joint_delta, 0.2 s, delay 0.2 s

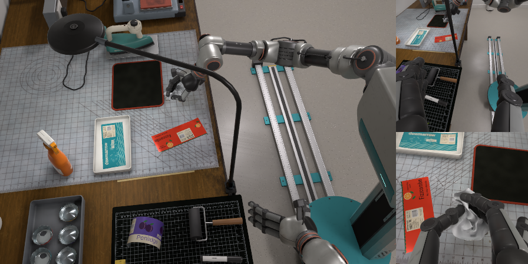R joints 36 48 -16 82 -130 70 -95, 708 -457 91, 63 3 -77, 15 -98 9, 2, tips 0 -3 141, 23 6 145, 0 17 144, -23 104 128. L joints 40 38 -13 118 -86 88 -122, 461 135 294, 17 -81 -56, -99 -12 -12, 126, tips 0 76 145, 23 -74 147, 0 -74 147, -23 -74 147. Torso joints 617. Camera 709 529 1281, -5 -56 -83, -99 12 -2

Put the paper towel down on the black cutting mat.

R530442468505546513396498t500509494i500498499m500484493r500500500 L501500500500501500501500
